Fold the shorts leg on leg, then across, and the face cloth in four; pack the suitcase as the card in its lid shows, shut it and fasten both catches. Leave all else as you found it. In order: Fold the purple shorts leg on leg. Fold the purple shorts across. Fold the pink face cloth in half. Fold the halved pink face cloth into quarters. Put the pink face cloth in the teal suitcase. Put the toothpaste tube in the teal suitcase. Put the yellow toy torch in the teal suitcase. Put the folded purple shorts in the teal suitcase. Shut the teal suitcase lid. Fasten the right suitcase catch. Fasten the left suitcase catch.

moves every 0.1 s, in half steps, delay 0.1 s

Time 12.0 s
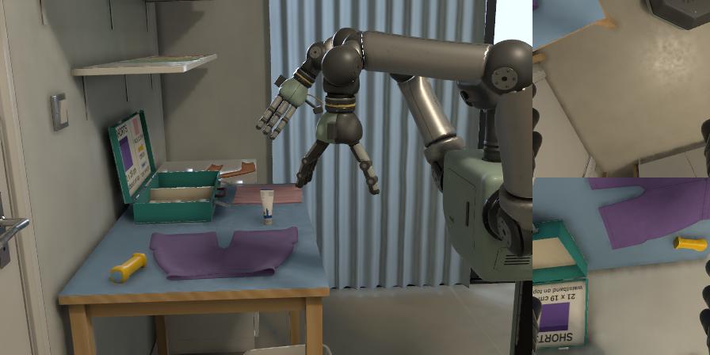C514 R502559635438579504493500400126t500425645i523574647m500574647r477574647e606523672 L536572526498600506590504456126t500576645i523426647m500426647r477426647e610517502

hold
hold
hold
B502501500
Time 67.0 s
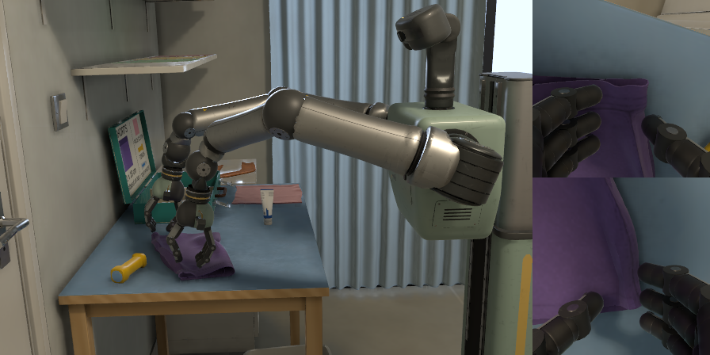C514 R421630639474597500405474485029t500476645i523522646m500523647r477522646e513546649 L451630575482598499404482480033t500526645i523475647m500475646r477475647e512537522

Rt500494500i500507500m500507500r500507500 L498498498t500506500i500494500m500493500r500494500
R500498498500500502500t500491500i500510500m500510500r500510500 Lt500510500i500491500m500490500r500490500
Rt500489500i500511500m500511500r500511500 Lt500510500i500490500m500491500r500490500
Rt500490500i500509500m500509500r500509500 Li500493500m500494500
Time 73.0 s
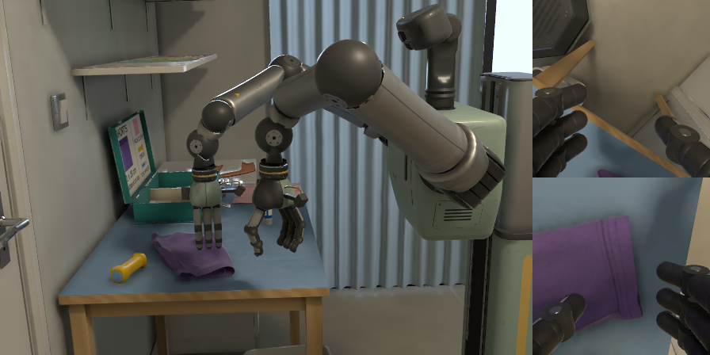C514 R462618576500600500512500401056t500462645i523536647m500536647r477536647e515523625 L502605526497600500418498443054t500537645i523465647m500465647r477465647e532514460

R496518499506496501500
R496522499506496501500
R496526499506498501500 L502498502
R496526499506498501500
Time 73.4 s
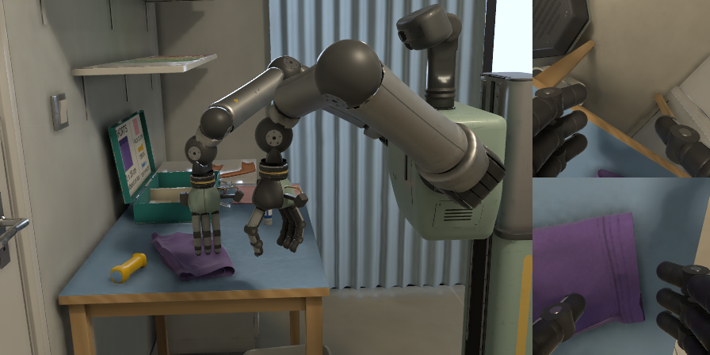C514 R461622575500600504514504401056t500462645i523536647m500536647r477536647e514524621 L502605526497600500418498443054t500537645i523465647m500465647r477465647e532514460

R498528500
R500528500502498500500
R500528502
R500528502
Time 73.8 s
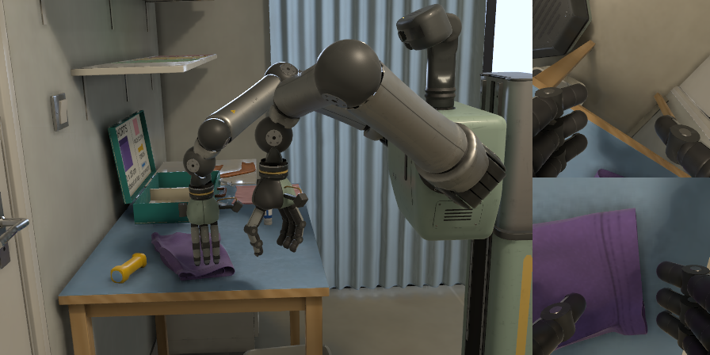C514 R460629575500600507515507401056t500462645i523536647m500536647r477536647e512529617 L502605526497600500418498443054t500537645i523465647m500465647r477465647e532514460

R502526502
R504526501
R502522500
R502518500
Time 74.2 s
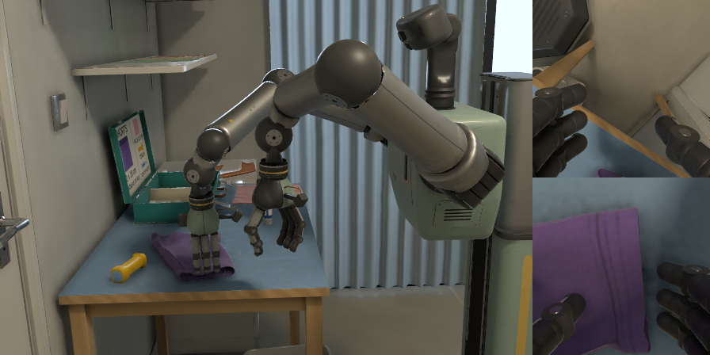C514 R460635575500600507515507401056t500462645i523536647m500536647r477536647e511533617 L502605526497600500418498443054t500537645i523465647m500465647r477465647e532514460

R502510502
hold
hold
hold
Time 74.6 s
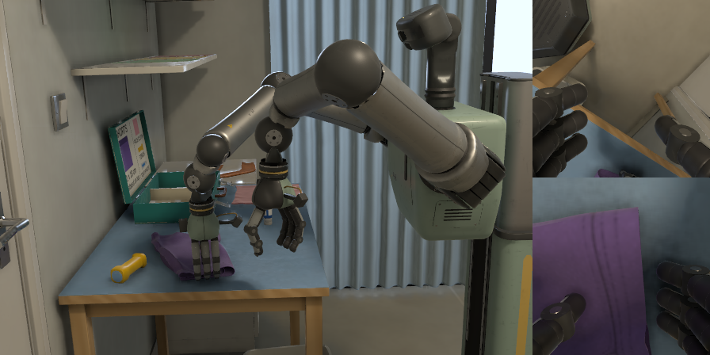C514 R459637575500600507515507401056t500462645i523536647m500536647r477536647e510534617 L502605526497600500418498443054t500537645i523465647m500465647r477465647e532514460

R502500500
R502502500
hold
hold
hold
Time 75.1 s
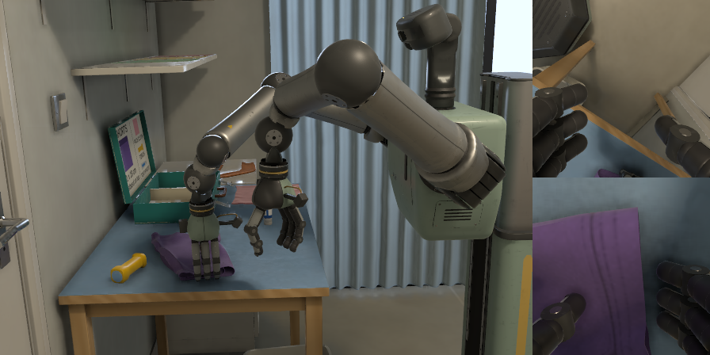C514 R459638575500600507515507401056t500462645i523536647m500536647r477536647e510534617 L502605526497600500418498443054t500537645i523465647m500465647r477465647e532514460

R502502500
hold
R502502502
hold
hold
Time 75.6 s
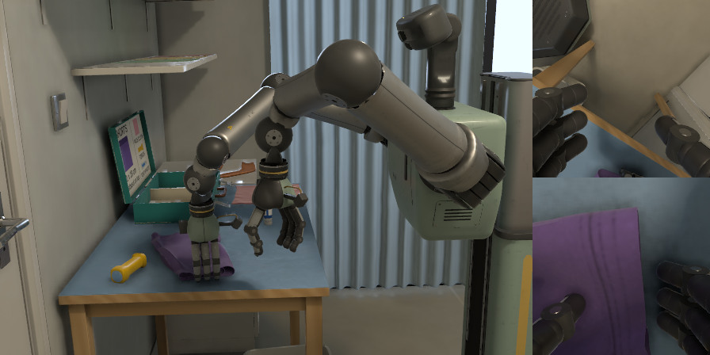C514 R459638575500600507515507401056t500462645i523536647m500536647r477536647e510534617 L502605526497600500418498443054t500537645i523465647m500465647r477465647e532514460

hold
R502500500
R502502500
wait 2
R504504503498500500500
R504504503496500499500t500502500i500498500m500498500r500498500
Rt500504500
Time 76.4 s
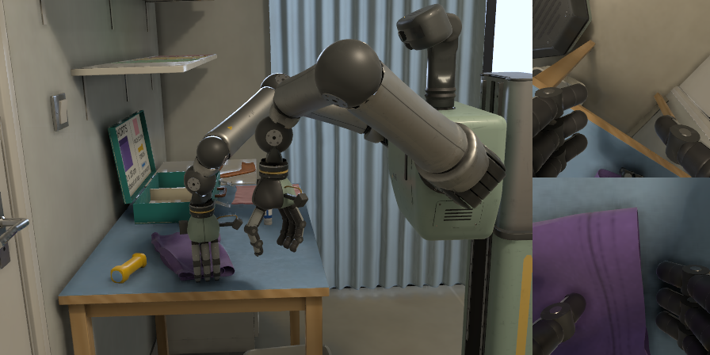C514 R459639575500600506515506401056t500462645i523536647m500536646r477535646e510535618 L502605526497600500418498443054t500537645i523465647m500465647r477465647e532514460

R501504504t500511498i500494499m500495499r500495499
R501504504500500500500t500521495i500489498m500489498r500489498
Rt500524493i500487498m500487498r500486498
R501502504t500522493i500487498m500487498r500486498
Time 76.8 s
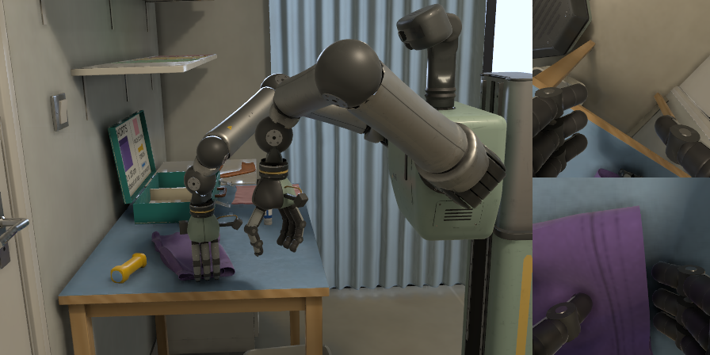C514 R459639576500600505515505401042t500471644i523530646m500531646r477531645e510535619 L502605526497600500418498443054t500537645i523465647m500465647r477465647e532514460

Rt500513497i500491499m500491499r500490499
Rt500503501i500495500m500495500r500494500
R502498502498500500500t500498503r500497501
R501498504t500495503i500501501m500500501r500500501
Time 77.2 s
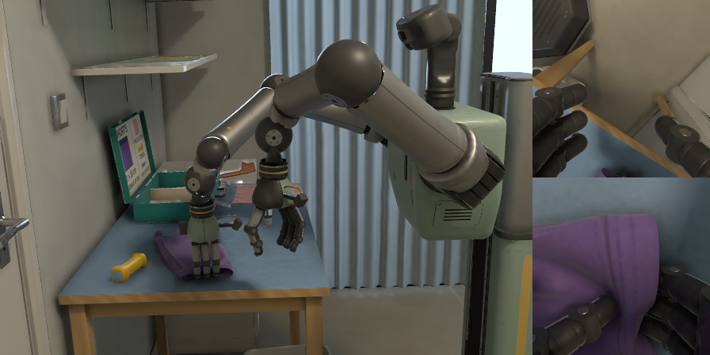C514 R459639576500600505515505401014t500488640i523519644m500520645r477519644e510535619 L502605526497600500418498443054t500537645i523465647m500465647r477465647e532514460

Rt500491503i500503501m500502501r500503501
R501500504t500488504i500505502m500504502r500505502
Rt500491503i500502501m500502501r500503501
R501502506t500492504
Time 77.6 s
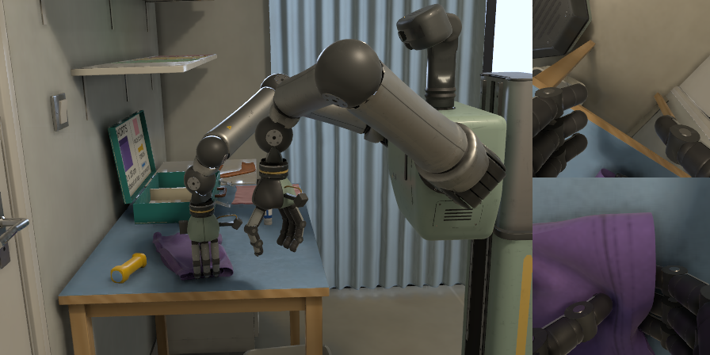C514 R459639576500600504516504401021t500482642i523521646m500521646r477521646e510535620 L502605526497600500418498443054t500537645i523465647m500465647r477465647e532514460

R501504506498500500500t500496502i500499500m500499500r500499500
Rt500501501i500498500m500498500r500498500
R501504506t500511496i500493498m500492498r500492498
Rt500521491i500487496m500487496r500487496
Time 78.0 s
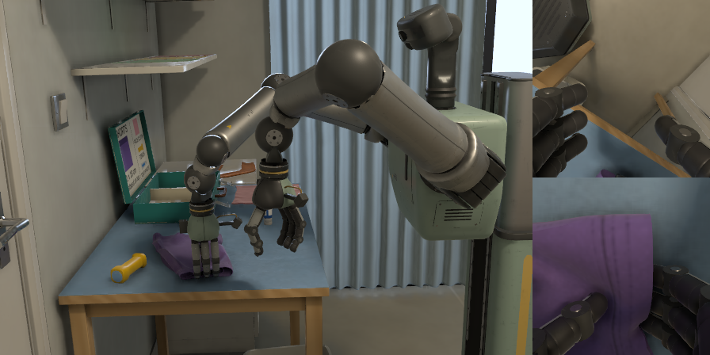C514 R459639577500600503516503401023t500480644i523521646m500521646r477521646e510535621 L502605526497600500418498443054t500537645i523465647m500465647r477465647e532514460

R501504504t500527486i500484494m500484494r500483494
Ri500487495m500486495r500486495
R503500504t500515493i500490497m500486496r500490497
R503498504498500500500
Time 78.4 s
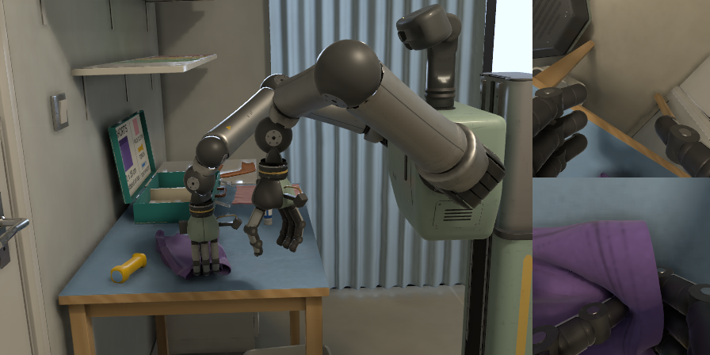C514 R459640577500600503516503401000t500498637i523508642m500515645r477507642e510535621 L502605526497600500418498443054t500537645i523465647m500465647r477465647e532514460

Rm500484495r500495499
R502500502t500512494i500495499m500482494r500495499
R501502504t500513493r500494498
Rt500514492i500495499m500481493r500494498
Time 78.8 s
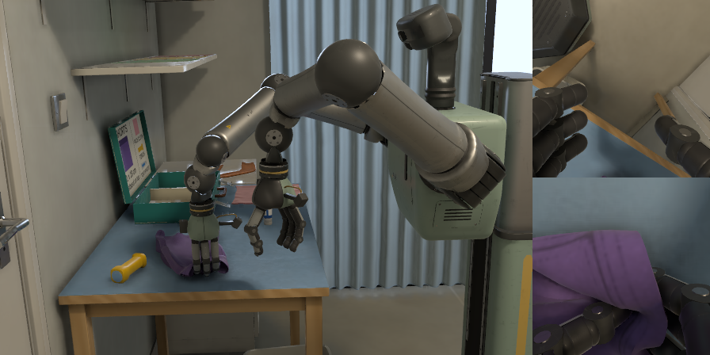C514 R459639578500600502516502401000t500499638i523502641m500516646r477503642e510535622 L502605526497600500418498443054t500537645i523465647m500465647r477465647e532514460

R501502504t500514492i500495499m500480493r500494498
hold
R501502504498500500500t500515491i500496498m500479492r500495498
Ri500496498m500478492
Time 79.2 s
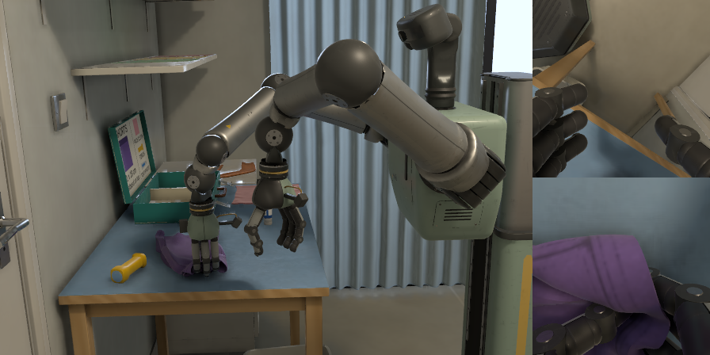C514 R459639578500600502516502401000t500500638i523500642m500517647r477500641e510535623 L502605526497600500418498443054t500537645i523465647m500465647r477465647e532514460

R501504504
Rt500515491m500477492
Ri500496499r500496499
hold
Rt500516490m500476491r500495498
hold
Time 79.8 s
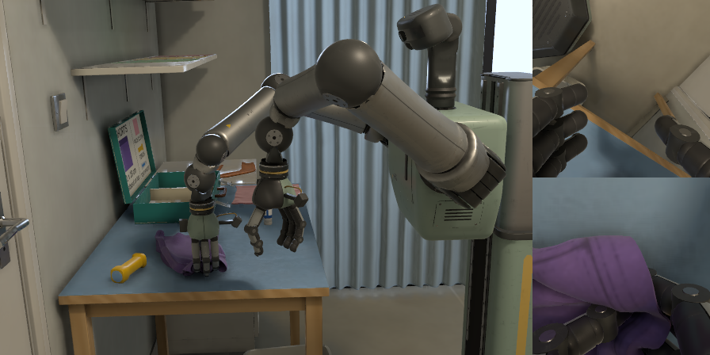C514 R459639578500600501516501401000t500501639i523497641m500517647r477498642e510535624 L502605526497600500418498443054t500537645i523465647m500465647r477465647e532514460

Ri500497498m500475491
Ri500496498r500496498
Rt500516489
R502504502r500496498
R502498502502502500500
R501490504504502501500t500517489
R501482504504500501500m500474490
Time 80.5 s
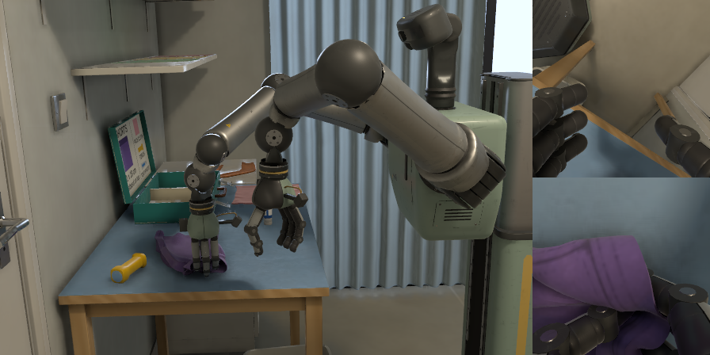C514 R459639578500600501515501401000t500502639i523496641m500517648r477496641e510535624 L502605526497600500418498443054t500537645i523465647m500465647r477465647e532514460

R501474504504500501500r500496498
R501470506504500501500
R501470506504500501500i500497499m500473489r500497499
R501472508
